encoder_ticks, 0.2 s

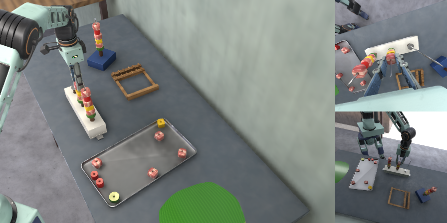R joints 7 45 23 78 -19 61 59, 609 74 174, -1 0 -100, 64 77 -1, 28. Torso joints 377. Base. Camera -187 -550 1042, 65 22 -73, 33 -95 1
2127,2564,2311,2941,1836,2739,2723,28,377,0,0,2048

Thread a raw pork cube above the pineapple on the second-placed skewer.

2125,2575,2305,2950,1832,2717,2726,24,377,0,0,2048
